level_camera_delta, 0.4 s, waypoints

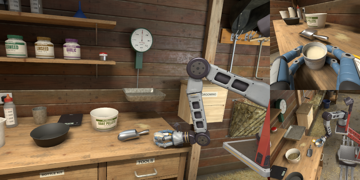R 171 493 869, -87 29 39, 41 0 91, 55, tips 18 -36 146, 18 35 146, -18 35 146, -18 -36 147. Base. Camera 520, 1 22 98, 100 -4 0

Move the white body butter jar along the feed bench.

R500500500500500500502t500499500i500501500m500501500r500499500
